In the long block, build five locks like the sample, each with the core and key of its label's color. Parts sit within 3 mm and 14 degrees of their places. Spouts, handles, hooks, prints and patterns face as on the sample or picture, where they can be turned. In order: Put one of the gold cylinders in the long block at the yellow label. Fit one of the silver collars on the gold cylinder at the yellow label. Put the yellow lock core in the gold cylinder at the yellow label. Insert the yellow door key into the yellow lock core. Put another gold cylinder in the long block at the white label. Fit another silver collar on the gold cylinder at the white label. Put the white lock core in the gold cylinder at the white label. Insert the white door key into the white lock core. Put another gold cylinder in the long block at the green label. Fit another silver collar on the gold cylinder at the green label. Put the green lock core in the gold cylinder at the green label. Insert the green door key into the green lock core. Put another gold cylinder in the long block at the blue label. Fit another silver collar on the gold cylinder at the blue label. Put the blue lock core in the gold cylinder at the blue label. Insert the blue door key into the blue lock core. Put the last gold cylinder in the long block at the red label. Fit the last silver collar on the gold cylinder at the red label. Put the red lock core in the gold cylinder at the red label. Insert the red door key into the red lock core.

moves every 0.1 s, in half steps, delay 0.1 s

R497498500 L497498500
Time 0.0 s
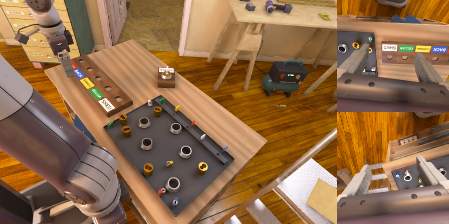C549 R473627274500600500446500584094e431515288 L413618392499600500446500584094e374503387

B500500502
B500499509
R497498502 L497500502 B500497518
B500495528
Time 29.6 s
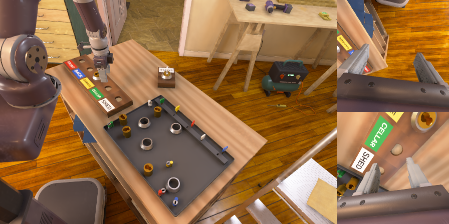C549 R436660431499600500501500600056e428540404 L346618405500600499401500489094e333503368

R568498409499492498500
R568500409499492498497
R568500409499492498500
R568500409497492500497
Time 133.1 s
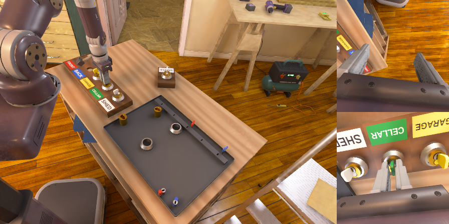C549 R432669435500600500434500575016e428545416 L346618405500600499401500489094e333504367

R515460490
R540454476500502500505
R566462461500504500500
R589478451500506500505
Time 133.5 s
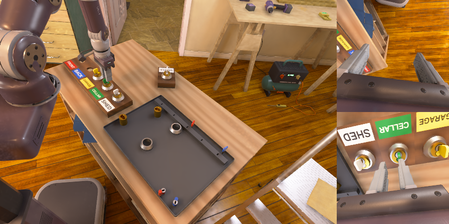C549 R438661433500600500435499576025e431539413 L346618405500600499401500489094e333504367

R599492445500506500500
R604496444499506498505
R602498443499508498500
R602498443499508498506
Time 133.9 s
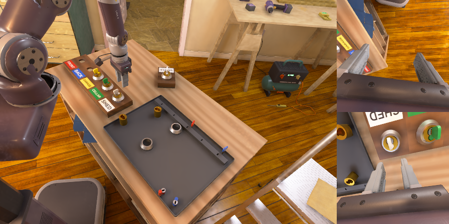C549 R459660422499600500438499579035e447535406 L346618405500600499401500489094e333504367

R602500443499506498500
R601500444500506497504
R597506445500506497500
R593512447499506498503
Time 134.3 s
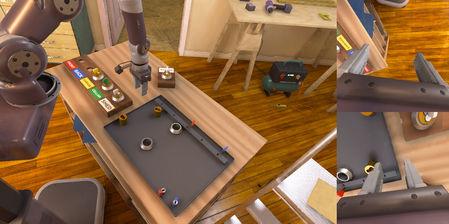C549 R480660410499600501442499582045e463536396 L346618405500600499401500489094e333504367

R581528454499506498500
R567544463
R543550474
R522542486499502498500
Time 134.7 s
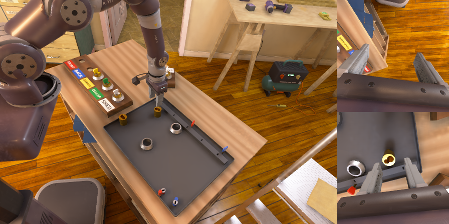C549 R496667402499600500445499583048e474543387 L346618405500600499401500489094e333504367

R506528495
hold
R499500498
hold
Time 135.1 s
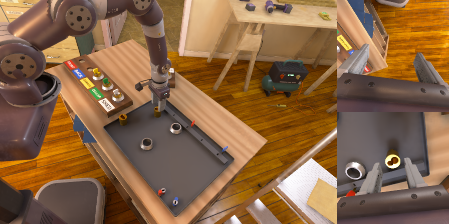C549 R497672401500600500446500584048e477550387 L346618405500600499401500489094e333504367

hold
R499504498
R499514498
R499526498
R499534498
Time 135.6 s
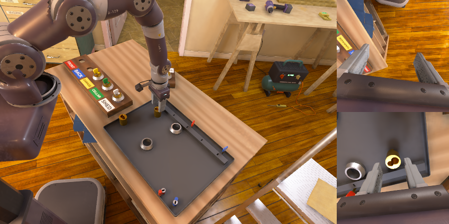C549 R498674401500600500446500584048e477551387 L346618405500600499401500489094e333504367

R499534498502500499500
R499528498
R499516498
hold
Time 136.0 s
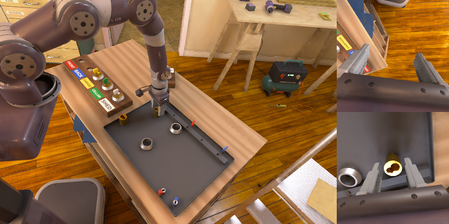C549 R498681401500600500446500584048e478558388 L346618405500600499401500489094e333504367

hold
R498498497500500500475
hold
hold
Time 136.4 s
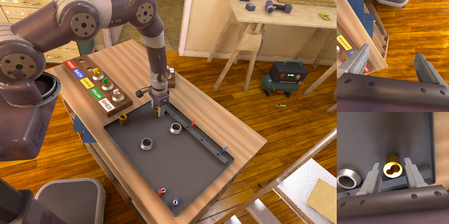C549 R498682401500600500446500584048e479558388 L346618405500600499401500489094e333504367

hold
hold
hold
R499482498
R497464500
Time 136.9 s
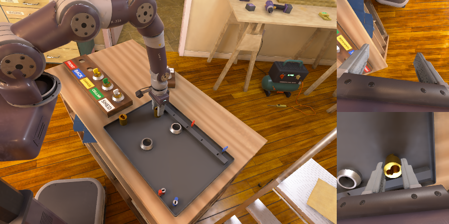C549 R497682401500600500446500584034e479558388 L346618405500600499401500489094e333504367

R494434502500498500500
R487410505500496500500
R471400518500490500500
R452408533500482500500
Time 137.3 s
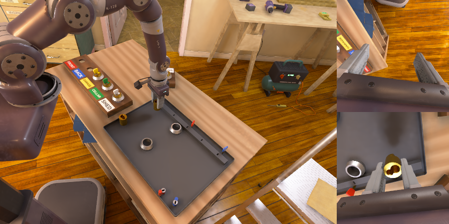C549 R496667402500600500444500583034e476547387 L347618405500600499401500489094e333504367

R431428549500474500500
R420448560500470500500
R411470565498466501500
R408484567501464502500
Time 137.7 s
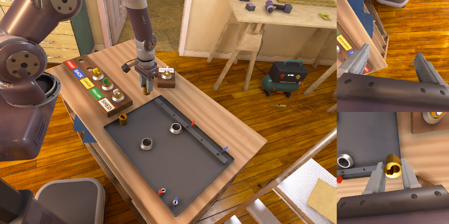C549 R482654413501600500429501571034e464533392 L346618405500600499401500489094e333504367

R408494567501464502500
R406496568501464502500
R406496568501464502500
R408496567501464502500
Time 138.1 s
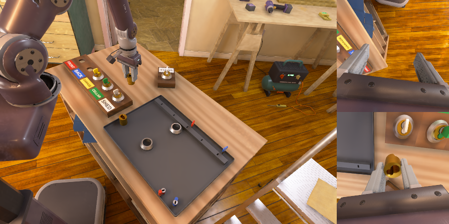C549 R463654427500600500414500550034e450532402 L346618405500600499401500489094e333504367

R406496568500464500500
R405498567500464500500
R405498567503464500500
R406496568503464500500
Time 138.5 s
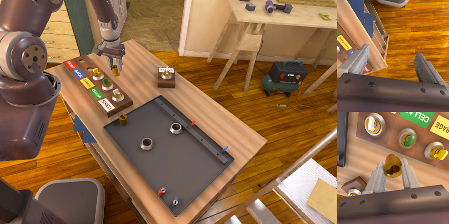C549 R444654441501600499404501527034e436534410 L346618405500600499401500489094e333504367

R406496568501464502500
R406496568501464502500
R408498567501466502500
R409500566501466502500
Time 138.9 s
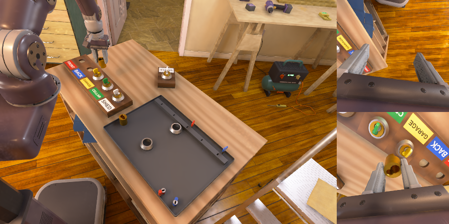C549 R425654456500600500400500502034e422539415 L346618405500600499401500489094e333504367

R412508563503466500500
R420518557503470500500
R435534546501476502500
R450548537501480502500
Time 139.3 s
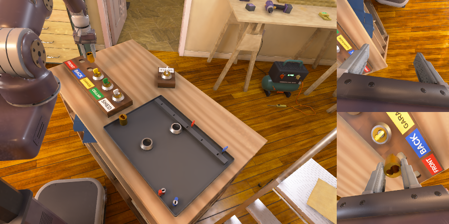C549 R408657468500600500402500479034e411548419 L346618405500600499401500489094e333504367

R469548522503488500500
R486536508503494500500
R496520501
hold
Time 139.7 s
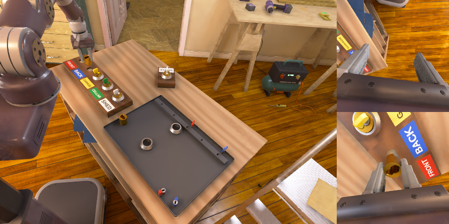C549 R402666472500600500404500472034e407561421 L346618406500600499401500489094e333504366

hold
hold
R499508498
R499520498499502498500
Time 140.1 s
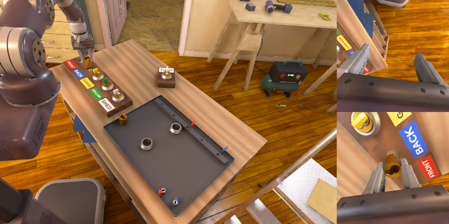C549 R402667473500600500404500472034e407562421 L346618405500600499401500489094e333504366

R499528498
R499528498502502499500
R500524497
R500518497
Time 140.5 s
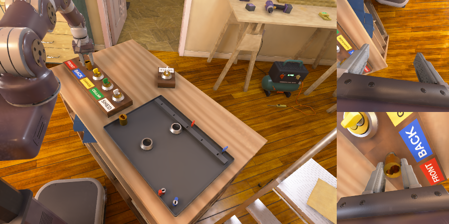C549 R402673473501600500404501473034e406568421 L346618406500600499401500489094e333504366

R500514497
R499512498
hold
hold
